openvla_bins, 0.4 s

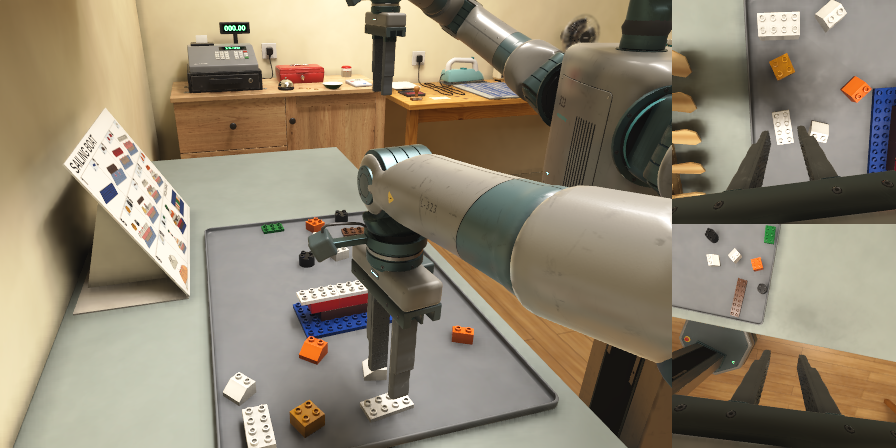R 110 -323 1172, 0 91 42, -32 -40 86, 43. L 66 189 624, 0 91 42, -40 -39 83, 43. Camera 1295, 0 -91 -42

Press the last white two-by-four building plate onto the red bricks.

128 128 128 128 128 128 85 128 150 137 128 128 128 86
